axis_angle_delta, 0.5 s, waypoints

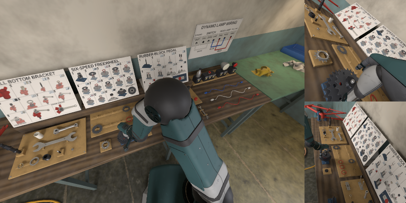R 333 393 86, 12 16 -98, 58 79 20, 65, tips 16 -9 124, 15 98 126, 6 44 74. Base. Camera 16 180 796, 64 7 -77, 10 -99 0

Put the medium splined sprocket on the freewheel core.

position: -0.2 -0.2 -0.8; rotation: -0.81 0.59 0.00 10.7; gripper: 5.8; thumb: 0.0 0.7 0.2; index: 0.0 0.3 -0.1; middle: 0.0 0.0 0.0
base: 0.0 0.0 0.0
